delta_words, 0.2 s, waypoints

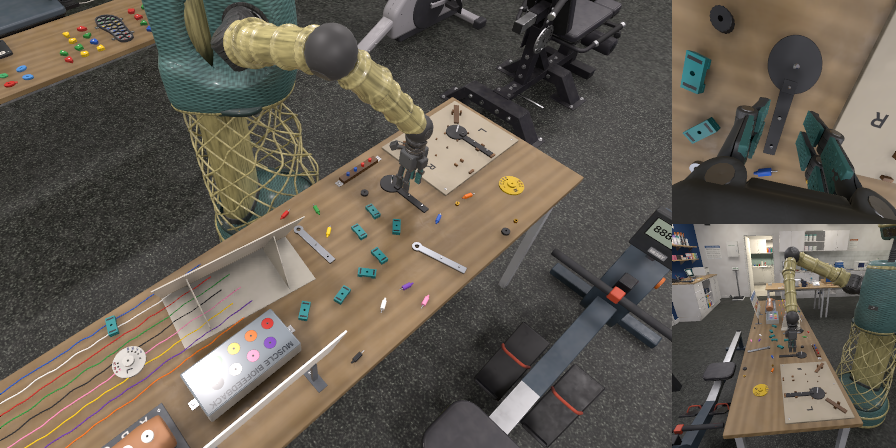R 253 1157 1080, 0 100 0, 76 0 65, 47. Base. Camera 1232, 0 79 61, 100 0 0

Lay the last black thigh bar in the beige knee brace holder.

R left 1 down 14 near 1 tipaway 0 close 12 B500500500
